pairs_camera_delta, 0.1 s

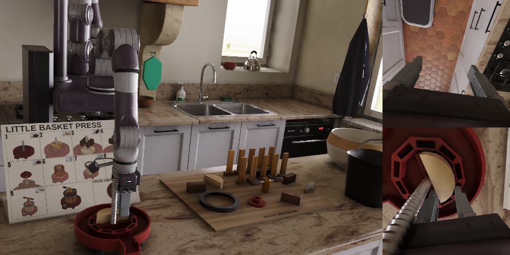R -206 241 1159, -11 96 26, -43 -28 86, 35. L -507 -309 2023, -10 96 26, -48 -27 83, 94. Base. Camera 623, 10 -96 -26

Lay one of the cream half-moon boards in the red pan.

R: position x=+0 y=+1 z=+1 rotation rx=+0.1 ry=+0.0 rz=+0.0 grip=-9 | L: position x=+0 y=+0 z=+0 rotation rx=-0.1 ry=+0.0 rz=+0.0 | base forward=+0 left=+0 turn_left=+0.0
